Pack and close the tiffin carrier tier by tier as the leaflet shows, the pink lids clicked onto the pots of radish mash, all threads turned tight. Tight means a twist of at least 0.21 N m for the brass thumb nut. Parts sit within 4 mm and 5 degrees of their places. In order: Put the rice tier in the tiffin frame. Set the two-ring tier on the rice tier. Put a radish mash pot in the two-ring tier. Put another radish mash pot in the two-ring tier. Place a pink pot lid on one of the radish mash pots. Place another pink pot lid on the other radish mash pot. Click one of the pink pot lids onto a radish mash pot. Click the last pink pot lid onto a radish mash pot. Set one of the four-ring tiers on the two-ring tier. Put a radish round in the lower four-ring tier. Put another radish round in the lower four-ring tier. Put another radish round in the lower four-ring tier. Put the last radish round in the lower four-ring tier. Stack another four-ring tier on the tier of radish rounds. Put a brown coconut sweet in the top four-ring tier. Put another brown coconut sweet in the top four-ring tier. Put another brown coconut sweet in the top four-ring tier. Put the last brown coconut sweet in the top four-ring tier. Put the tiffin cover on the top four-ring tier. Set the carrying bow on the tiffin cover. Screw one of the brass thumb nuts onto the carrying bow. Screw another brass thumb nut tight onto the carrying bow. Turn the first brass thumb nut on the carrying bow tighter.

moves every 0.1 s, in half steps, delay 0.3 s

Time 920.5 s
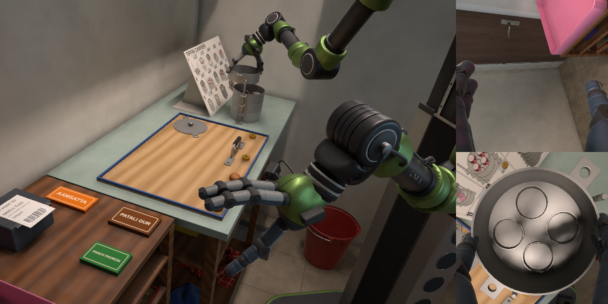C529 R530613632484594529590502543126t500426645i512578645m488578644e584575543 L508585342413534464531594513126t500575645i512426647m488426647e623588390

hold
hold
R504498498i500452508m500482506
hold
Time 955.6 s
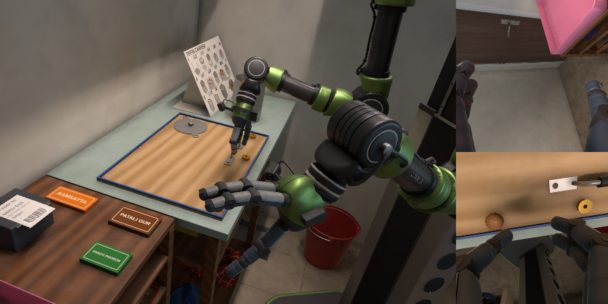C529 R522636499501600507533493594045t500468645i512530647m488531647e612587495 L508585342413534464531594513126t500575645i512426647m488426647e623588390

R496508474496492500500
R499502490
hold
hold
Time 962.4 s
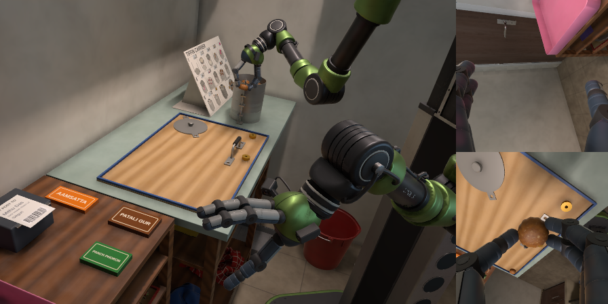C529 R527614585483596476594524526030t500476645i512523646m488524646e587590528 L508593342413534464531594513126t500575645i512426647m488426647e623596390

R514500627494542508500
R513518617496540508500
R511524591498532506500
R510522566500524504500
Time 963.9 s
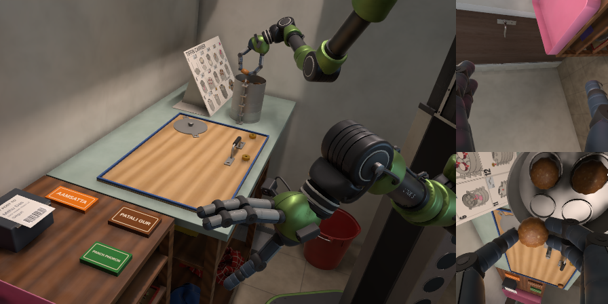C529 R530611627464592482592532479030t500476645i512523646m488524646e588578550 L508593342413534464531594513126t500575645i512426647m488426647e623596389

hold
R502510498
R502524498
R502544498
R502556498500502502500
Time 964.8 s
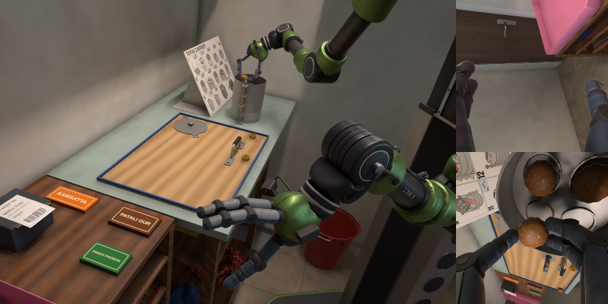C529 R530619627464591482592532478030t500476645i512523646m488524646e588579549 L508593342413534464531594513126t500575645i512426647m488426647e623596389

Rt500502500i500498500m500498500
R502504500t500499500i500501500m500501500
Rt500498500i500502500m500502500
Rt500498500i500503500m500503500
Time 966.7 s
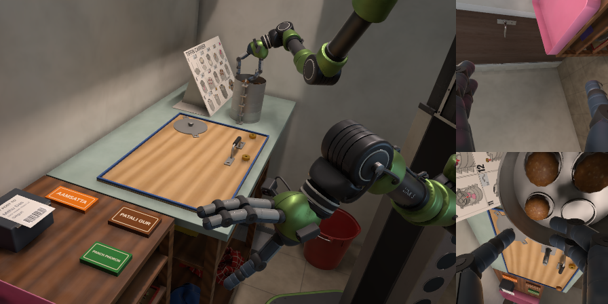C529 R530613623465592482593532481041t500471646i512529646m488528647e588580548 L508593342413534464531594513126t500575645i512426647m488426647e623596389

R486510361504466492500
R486526361504466492500
R486534363506464494500
R486538361506464494500
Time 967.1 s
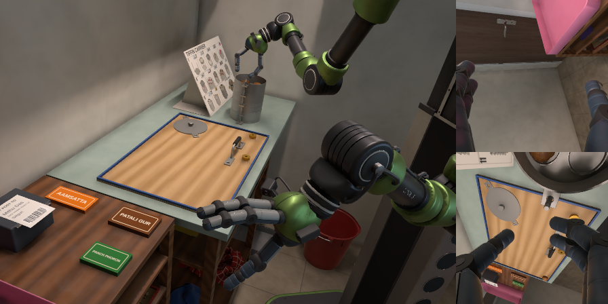C529 R527607603471594480596529496042t500470646i512529646m488529647e587586538 L508593342413534464531594513126t500575645i512426647m488426647e623596389

R486538361506462494500
R486538361506460494500
R486538363506458496500
R486538363506456496500
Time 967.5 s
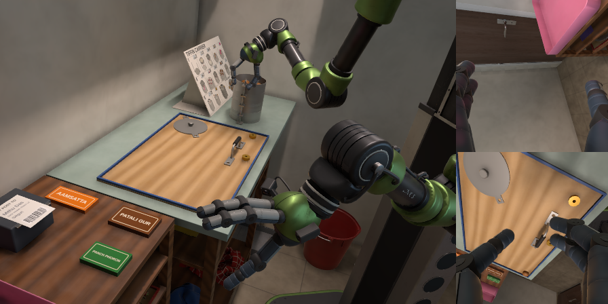C529 R524613580480596479596524517042t500470646i512529646m488529647e589591524 L508593342413534464531594513126t500575645i512426647m488426647e623596389

R486536365508454496500
R486536365508454498500
R488536368508452498500
R488536370506452498500
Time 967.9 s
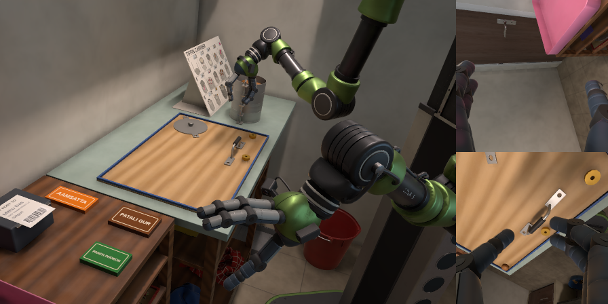C529 R521619557488597479589520541042t500470646i512529646m488529647e592594511 L508593342413534464531594513126t500575645i512426647m488426647e623596390

R489534374506452500500
R489534376506452500500
R487532379508452500500
R487534381508452502500
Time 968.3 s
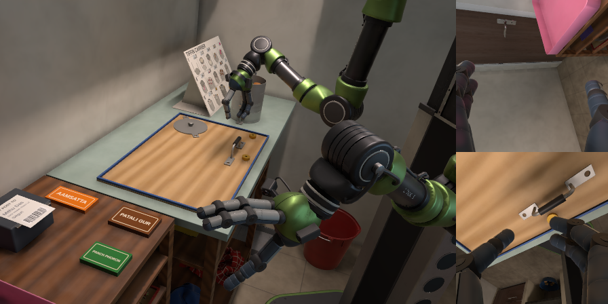C529 R519626534496598482575515565042t500470646i512529646m488529647e596595502 L508593342413534464531594513126t500575645i512426647m488426647e623596390

R487532383506452502500
R489532382506452502500
R489532382506452502500
R489534380506452504500
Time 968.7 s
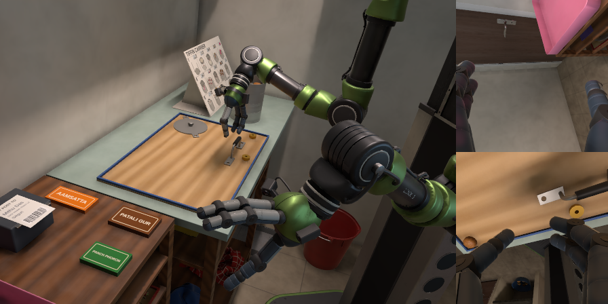C529 R517631517501599486557511582042t500470646i512529646m488529647e600596498 L508593342413534464531594513126t500575645i512426647m488426647e623596390

R489534380506454504500
R489534378506454504500
R489534374506452504500
R486534373504452506500
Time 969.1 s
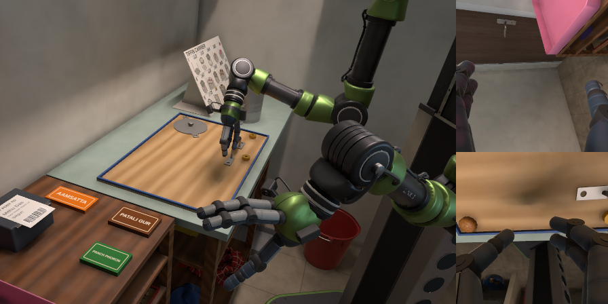C529 R514637494503600492528507596042t500470646i512529646m488529647e601596498 L508593342413534464531594513126t500575645i512426647m488426647e623596390

R487534375504454506500
R489532380504460506500
R490526402502468506500
R494518428502476504500
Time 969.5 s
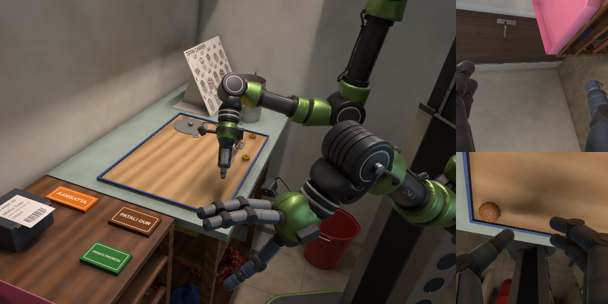C529 R512643473503600497500503600042t500470646i512529646m488529647e597595498 L508593342413534464531594513126t500575645i512426647m488426647e623596390

R496510460
hold
hold
hold
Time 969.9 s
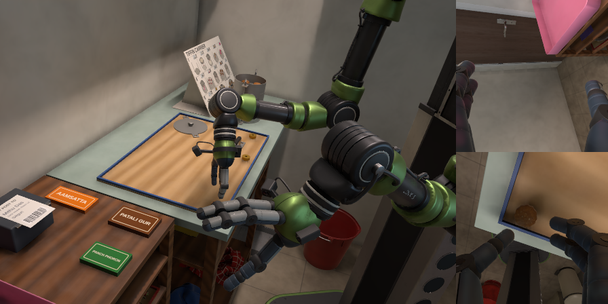C529 R510648458501600500482500598042t500470646i512529646m488529647e591595495 L508593342413534464531594513126t500575645i512426647m488426647e623596390

hold
hold
hold
R500500502
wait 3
R502514502
R502532500500500502500
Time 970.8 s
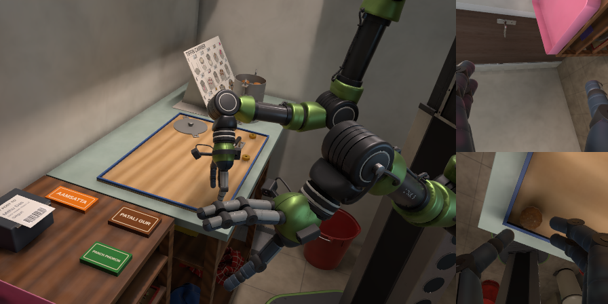C529 R510648456501600500481500598042t500470646i512529646m488529647e590595495 L508593342413534464531594513126t500575645i512426647m488426647e623596390

R502550500
R502558500
R502552500
R502538502
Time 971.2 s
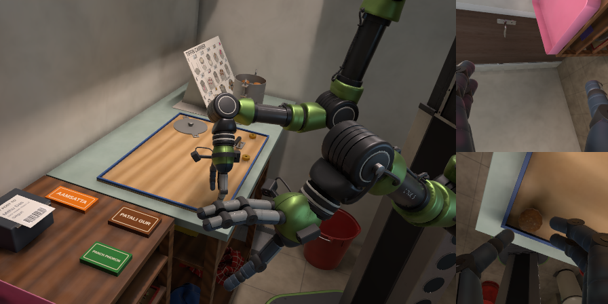C529 R509651456500600500481500598042t500470646i512529646m488529647e590595495 L508593342413534464531594513126t500575645i512426647m488426647e623596390

hold
hold
R502502500
R502500500t500504500i500496500m500496500
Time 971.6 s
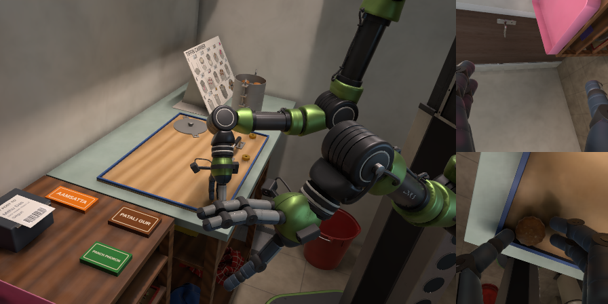C529 R510660456500600500481500598042t500470646i512529646m488529647e590595495 L508593342413534464531594513126t500575645i512426647m488426647e623596390

Rt500510500i500490500m500490500
Rt500503500i500498500m500498500
Rt500502500i500498500m500498500
Rt500503499i500499500m500498499
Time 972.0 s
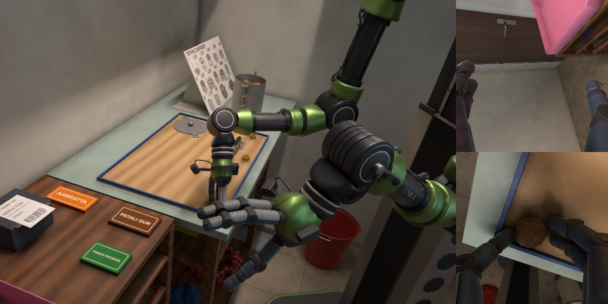C529 R510660456500600500481500598038t500472646i512527646m488527647e590595495 L508593342413534464531594513126t500575645i512426647m488426647e623596390

Rt500507498i500495499m500494499
Rt500510497i500493498m500492498
hold
hold
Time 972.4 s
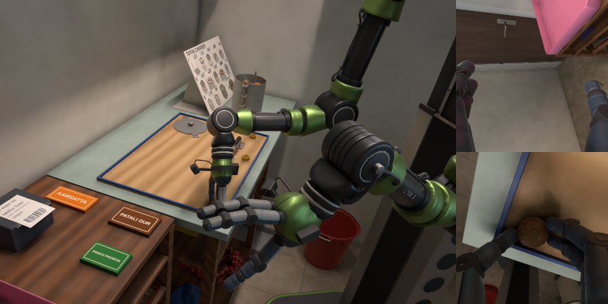C529 R510660456500600500481500598032t500475646i512524647m488525647e590595495 L508593342413534464531594513126t500575645i512426647m488426647e623596390

Rm500492498
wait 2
R502482502
R502464508500502500500
R505450524502510500500
R509446544504520500500
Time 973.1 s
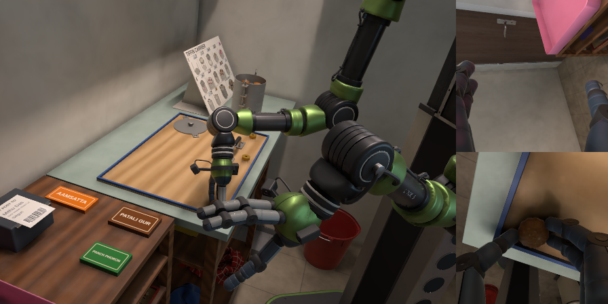C529 R510660456500600500481500598030t500476645i512523646m488524647e590595495 L508593342413534464531594513126t500575645i512426647m488426647e623596390

R514452567506530500500
R517458585508538498500
R520464597510544497500
R520466603510546495500
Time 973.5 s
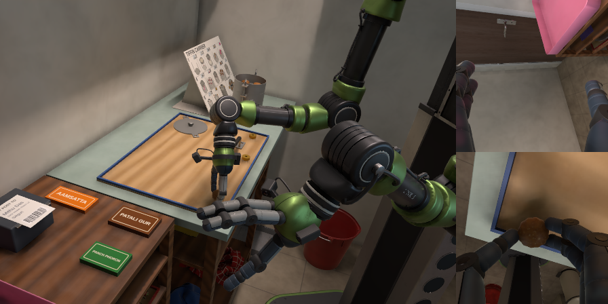C529 R510652461500600501488499599030t500476645i512523646m488524647e592595496 L508593342413534464531594513126t500575645i512426647m488426647e623596390

R520466603510546495500
R518466603510546495500
R520466603510546495500
R520466605510546493500
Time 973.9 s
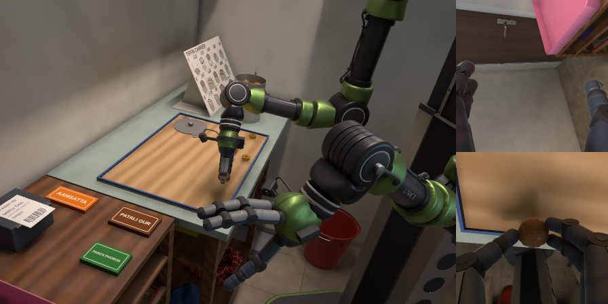C529 R513646477503600506513494599030t500476645i512523646m488524647e599596498 L508593342413534464531594513126t500575645i512426647m488426647e623596390

R520466605510546493500
R520466605510548493500
R520466605510548491500
R518466605510546491500
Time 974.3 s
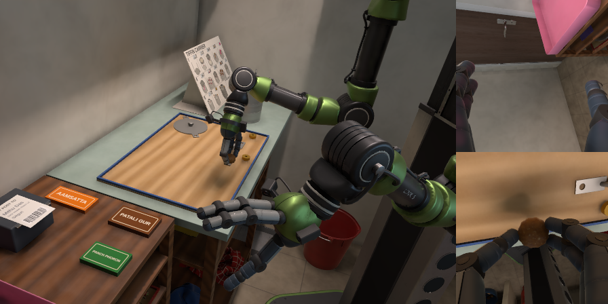C529 R516641492507599509535490593030t500476645i512523646m488524647e604595497 L508593342413534464531594513126t500575645i512426647m488426647e623596390

R518464605508546492500
R518464605508546492500
R518466605505546490500
R518466607505546490500
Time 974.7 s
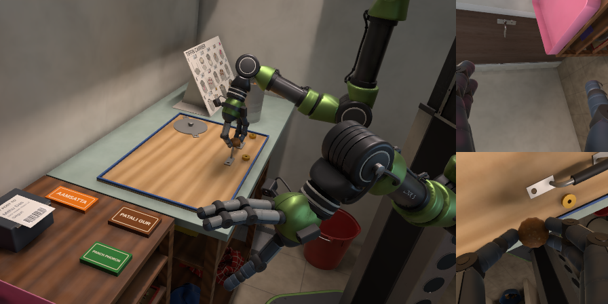C529 R520635512515598510561483577030t500476645i512523646m488524647e604595497 L508593342413534464531594513126t500575645i512426647m488426647e623596390

R518466607505546490500
R520466607505546490500
R520464605503548490500
R518464607503548490500
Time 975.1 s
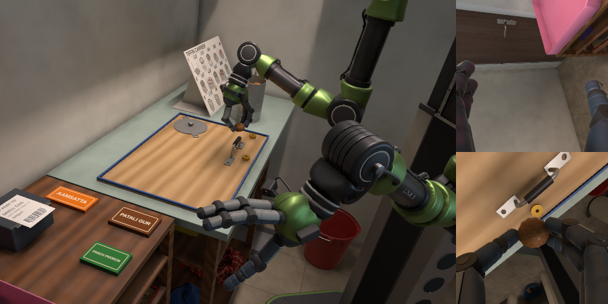C529 R523629530523597507579477557030t500476645i512523646m488524647e599596498 L508593342413534464531594513126t500575645i512426647m488426647e623596390

R520464607501546490500
R520464607501546490500
R520466607501546488500
R520466607499546488500
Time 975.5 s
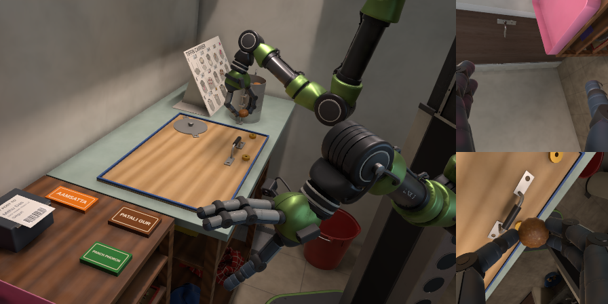C529 R526624548530595501590472533030t500476645i512523646m488524647e592595504 L508593342413534464531594513126t500575645i512426647m488426647e623596390

R520464607499546490500
R520464607499546490500
R520464607497546490500
R522464607497546490500
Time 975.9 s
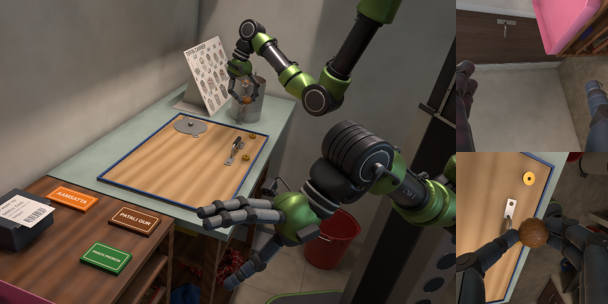C529 R529619564535594493593466512030t500476645i512523646m488524647e584593514 L508593342413534464531594513126t500575645i512426647m488426647e623596390

R522464607496546492500
R522464607496546492500
R522464607496546492500
R522466607496546492500
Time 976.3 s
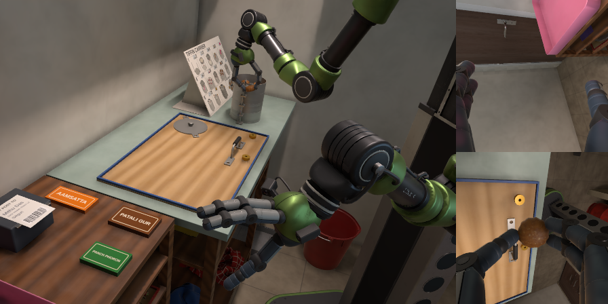C529 R533612584536591480590460484030t500476645i512523646m488524647e578588527 L508593342413534464531594513126t500575645i512426647m488426647e623596390

R524478607496546492500
R524492607494546492500
R524508603494544494500
R522518595496540496500
